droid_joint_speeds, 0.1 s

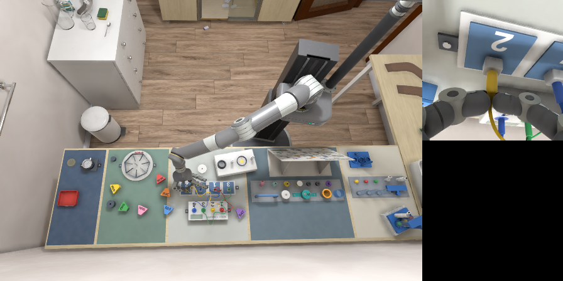R joints 44 90 -34 41 58 77 136, 610 -538 836, 52 23 -82, -40 92 0, 1, tips 0 -15 157, 30 126 156, 0 10 159, -30 124 157. Torso joints 900. Base. Camera 765 -396 2279, -33 -3 -94, -18 98 3

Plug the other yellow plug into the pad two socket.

[0.00, 0.00, 0.00, 0.00, 0.00, 0.00, 0.00, 0.76, 0.000, -0.107, -0.004, 0.000, 0.000, 0.000, 0.000, 0.113, -0.005, 0.000, 0.000, 0.000, 0.000, 0.000, 0.000, 0.00]
